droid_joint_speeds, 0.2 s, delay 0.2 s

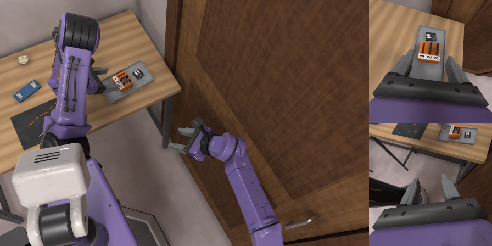R joints 95 11 81 89 120 59 -76, 380 179 1003, -38 64 -67, 86 50 -1, 50. L joints 139 36 -61 127 137 -82 37, 300 548 882, 78 8 -62, 9 -100 -1, 75. Torso joints 749. Camera 139 -111 2002, 26 30 -92, 86 -50 8

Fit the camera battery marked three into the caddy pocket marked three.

[0.01, 0.00, 0.00, 0.00, 0.00, 0.00, 0.00, 0.47, 0.05, -0.07, -0.14, 0.08, -0.06, -0.09, 0.06, 0.21, -0.003]
